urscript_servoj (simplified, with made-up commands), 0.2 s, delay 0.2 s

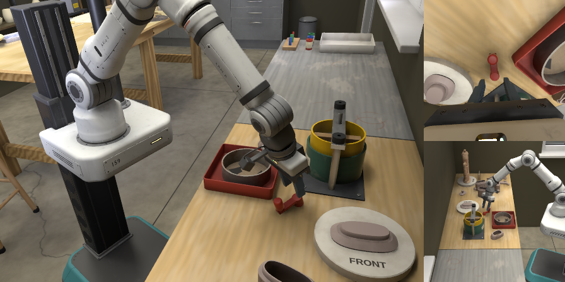R joints -8 41 97 29 36 97, 649 147 67, 12 30 -95, -93 36 -1, 41. Torso joints 481. Base. Camera 960 -452 594, -60 62 -51, 75 66 -6
servoj([-0.1419, 0.7165, 1.6902, 0.4977, 0.6243, 1.6917])
rq_move(160)
set_torso([0.481])
set_base([0.000, 0.000, 0.0000])

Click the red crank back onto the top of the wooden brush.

servoj([-0.1558, 0.7628, 1.6781, 0.5203, 0.5901, 1.6766])
